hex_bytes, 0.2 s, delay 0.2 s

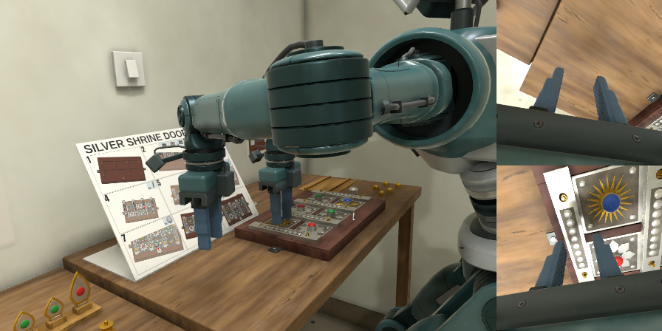R 64 293 803, 0 100 0, 59 0 80, 35. L -77 246 590, 0 100 0, 29 0 96, 40. Base. Camera 359, -1 21 98, 100 5 0

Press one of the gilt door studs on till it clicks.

9869B17F08008397CFAE2800800800800800800A21800800800
